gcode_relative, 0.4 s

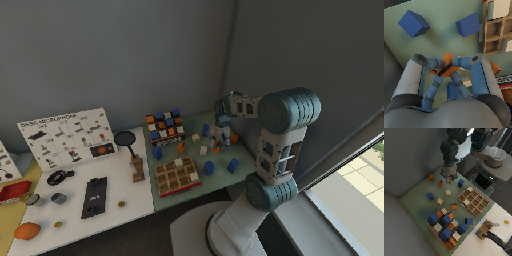R 456 -127 147, 2 0 -100, 82 58 2, 28, tips 0 -24 156, 28 0 157, 0 22 155, -27 0 157. Base. Camera 17 140 781, 67 -19 -72, -27 -96 0

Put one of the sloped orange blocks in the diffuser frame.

G91 G1 X-31.6 Y105.0 Z-8.3 A0.6 B-1.0 C-21.1 S13.3
